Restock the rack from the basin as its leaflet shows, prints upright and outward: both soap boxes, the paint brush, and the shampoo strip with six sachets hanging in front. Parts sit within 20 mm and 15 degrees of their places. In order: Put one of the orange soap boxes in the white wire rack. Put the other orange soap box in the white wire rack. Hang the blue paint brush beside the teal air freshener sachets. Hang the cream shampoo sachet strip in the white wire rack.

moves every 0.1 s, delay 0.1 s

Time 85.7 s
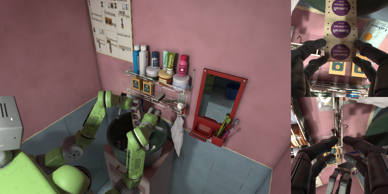C535 R513652425536528589484596477005t519492647i518513647m482516646r482484646e475709356 L482655456547557567415509552047t518532646i518469646m482469647r482535647e408678393

Ri500495500m500496500r500504500 L502447499523503491500
Ri500495500m500496500r500504500 L501461499517502493500
Ri500495499m500496500r500504500 L499476499511501495500
Ri500495499m500495500r500504500 L498489499
Rm500495500r500504500 L498497499
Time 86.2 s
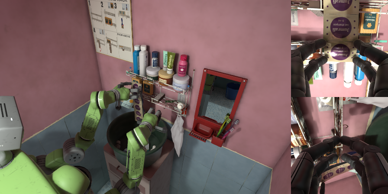C535 R513652425536528589484596477000t519494647i518508647m482510646r482490646e475709356 L484631456556526579418500558047t518532646i518469646m482469647r482535647e410679390

Rm500495500r500504500
Rt500503498m500498499r500501499 L498499499
Rt500506498i500493497m500495498r500505498
hold
Rt500505498m500496498
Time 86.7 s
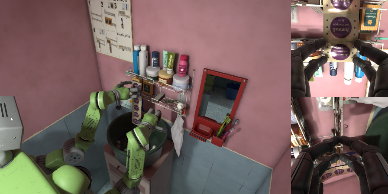C535 R513652425536528589484596477000t519494647i518507647m482506646r482492646e475709356 L484631456556524579418500558047t518532646i518469646m482469647r482535647e410679390

L499494500
L500487502
Rt500504498 L501474504501500500500
L502462505
R495498503500499500500 L503453507
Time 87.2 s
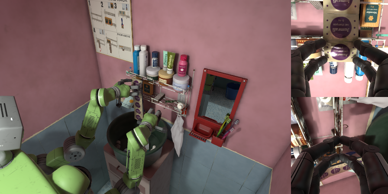C535 R513652425536528589484596477000t519495647i518507647m482506646r482493646e475709356 L485626458556524579418500558047t518532646i518469646m482469647r482535647e411675391

R491496509501498499500t500504498i500494497 L504451507
R485494520502497499500 L505456509
R478491530504495499500r500504498 L506463512
R473489538505494499500t500503497 L508473516
R472489540505494498500t500503497 L510482518
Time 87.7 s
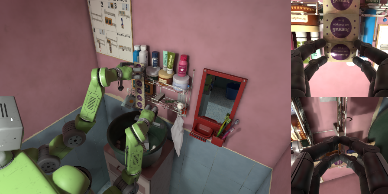C535 R508650433532525592485597479000t519495647i518507647m482506646r482493646e473708361 L489603462556524580418499557047t518532646i518469646m482469647r482535647e415652395

R472489541505493498500t500503498 L509489516
R472489540505493498500i500495498 L506494511e496486505
R475489538505494498500 L502496505501501499500
R478489536504496499500
R485490532503497499500
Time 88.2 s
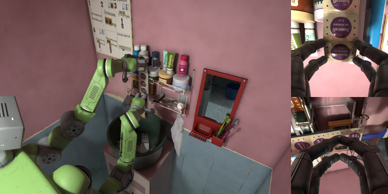C535 R495645455522517596490598485000t519494646i518506646m482506646r482493646e467707372 L494598470556524579418500558047t518532646i518469646m482469647r482535647e414642397

R492492528i500496498 L498499498
R500495522t500503498m500497498
R503496516r500503498
R505498511
R505498508t500503499r500503499
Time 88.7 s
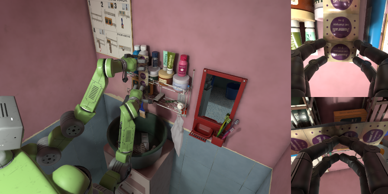C535 R492641470519514597492599487000t519494646i518506646m482506646r482493646e466702380 L494598470556524579419500558047t518532646i518469646m482469647r482535647e414642397

R504499506
R501499504
R499499502
Rt500505498i500493497m500493498r500507498
Rt500510496i500487494m500488495r500512495
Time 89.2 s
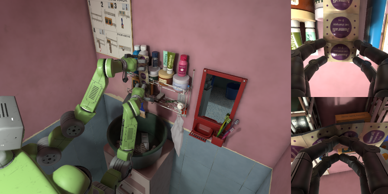C535 R495641473519514597492599487000t519494646i518506646m482506646r482493646e467701381 L494598470556524579419500558047t518532646i518469646m482469647r482535647e414642397

Rm500489495r500511495
R499499499t500507498i500492497m500494497r500506497
L498499499500500500500
R498500499
R498501499 L497501499
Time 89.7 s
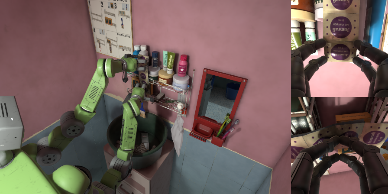C535 R495641473519514597492599488000t519495647i518507647m482506646r482494646e467701381 L494598470556524579419500558047t518532646i518469646m482469647r482535647e414642397

R498503499 L497504499
R499506500t500507497i500490496 L497507500
R499507500i500489496m500493497r500507497 L498509500
R498507499t500508496i500488495m500491496r500509496 L497509500499500500500
R498506499500501500500t500509496i500486494m500489495r500510495 L497509499
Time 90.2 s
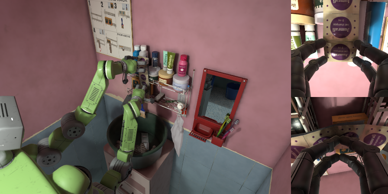C535 R495644473519514597491599488000t519495647i518507647m482506646r482494646e466703380 L494601470556524579419500558047t518532646i518469646m482469647r482535647e414646398

R498504499t500510496i500484493m500488495r500512495 L497506499
R498503499t500511495i500484492m500487494r500512494 L498504499
Rt500512494i500482491m500486493r500514493
Rm500485493r500515493
hold
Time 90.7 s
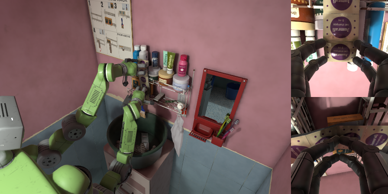C535 R495646473520514597491599487000t519496647i518506647m482505646r482494646e466705379 L494604470556525579419500558047t518532646i518469646m482469647r482535647e414647398

Rt500512494
hold
Rm500486493r500514493
R496499496t500499499i500496497m500499498r500501498
R495499492t500476502i500522501m500524502r500477502
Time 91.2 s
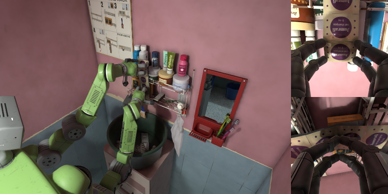C535 R495646473520514597491599487000t519496647i518506647m482505646r482494646e466705379 L494604470556525579419500558047t518532646i518469646m482469647r482535647e414647398

R493499486t500464501i500540500m500541501r500460501
R492500480t500462500i500540501m500539501r500462501
R495502473t500476498m500525499 L497501498
R502503468499501501500i500511499 L497504498
R511504461497503501500t500497499 L498509498
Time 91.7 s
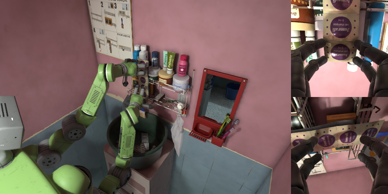C535 R494647462521514597491599488079t519452647i518547647m482547647r482454647e466709373 L494605470556525579419500558047t518532646i518469646m482469647r482535647e414649398

R519506456496504501500i500501499 L498512499
R524507454496505501500r500499500 L498515499
R526507453495505502500 L498518499501499500500
R525507453495505502500 L498521499
R525507452495505501500 L497524499
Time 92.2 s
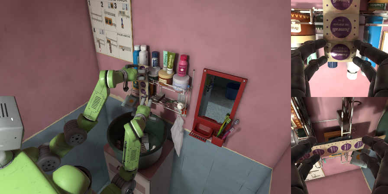C535 R506651438528521594487597482080t519452646i518548646m482548647r482452647e472711361 L494614470556524579418500558047t518532646i518469646m482469647r482535647e414658397

R525507453496505501500 L497527500
R523506457496505501500 L497528500
R517505467497504501500 L498529500
R511503479498503501500 L498529500
R505501490 L498529500
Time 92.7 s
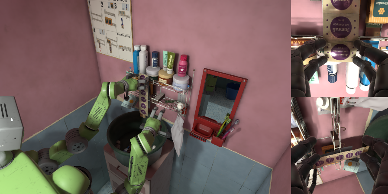C535 R517654419534526590484596478080t519452646i518548646m482548647r482452647e476711350 L494628470556524579418500558047t518532646i518469646m482469647r482535647e413669397

L498529500
R498499499 L498528500499500500500
L498526500499500501500
L498522500499500501500
L499520500498500501500
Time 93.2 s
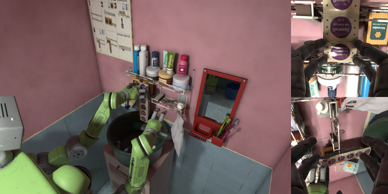C535 R518655418535527590483596477080t519452646i518548646m482548647r482452647e477711349 L494644470556526579418500558047t518532646i518469646m482469647r482535647e410682396

L499519500498500501500
L499519501498500502500
L499518501498500502500
L498517500497500502500
L498515500
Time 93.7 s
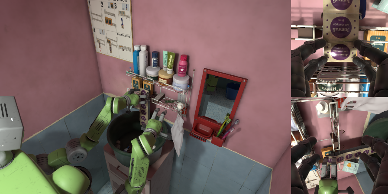C535 R518655418535527590483596477080t519452646i518548646m482548647r482452647e477711349 L495653471555530578418499558047t518532646i518469646m482469647r482535647e409686396

L498512500498500501500
L498510499
L498508499498500501500
L499506499
L498503499
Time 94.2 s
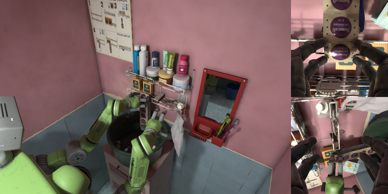C535 R518655418535527590483596477080t519452646i518548646m482548647r482452647e477711349 L495660471555534577419500558047t518532646i518469646m482469647r482535647e409689396

hold
hold
L498499499
hold
R498499499
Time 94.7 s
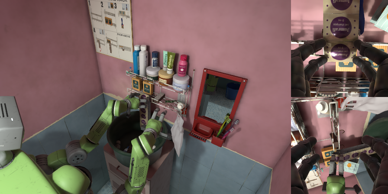C535 R518655418535527590483596477080t519452646i518548646m482548647r482452647e477711349 L495661471555534577419500558047t518532646i518469646m482469647r482535647e408689396

Lr500480495
Lt500491498i500514497m500514497r500485497
Lt500503500i500500499m500499500r500498500
Lt500514500i500486500m500486500r500511500
Lt500518500i500482500m500482500r500515500
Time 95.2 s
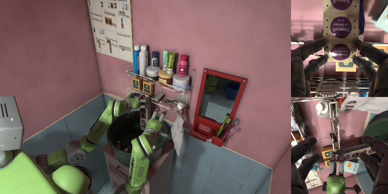C535 R518655418535527590483596477080t519452646i518548646m482548647r482452647e477711349 L495661471554534577419500558048t518533646i518469646m482469647r482535647e408689396

Lt500514500m500483500
Lt500506500m500492500
Lr500502500
Li500499500
hold
hold
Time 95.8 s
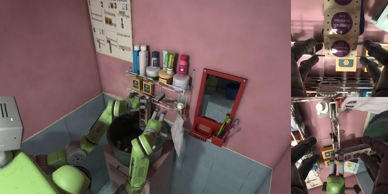C535 R518655418535527590483596477080t519452646i518548646m482548647r482452647e477711349 L495661471554534577419500558082t518549647i518451646m482451647r482549647e408689396

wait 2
L496498496
L493496492
L487493487
L481491483
L472488480
L463486478
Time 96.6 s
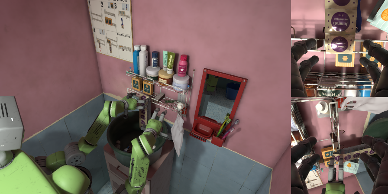C535 R518655418535527590483596477080t519452646i518548646m482548647r482452647e477711349 L490658467555534577419500558082t518549647i518451646m482451647r482549647e407691394

L455487480
L450490485
L445495493
L442499498
Re501500501 L442502501e469511500
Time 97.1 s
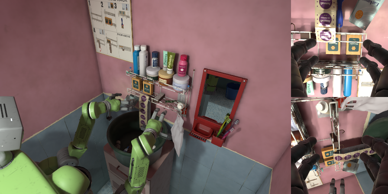C535 R518655418535527590483596477080t519452646i518548646m482548647r482452647e477711349 L468653458555533577419500558082t518549647i518451646m482451647r482549647e396697390

L443502501
L451501500
L464501500
L479501500
hold
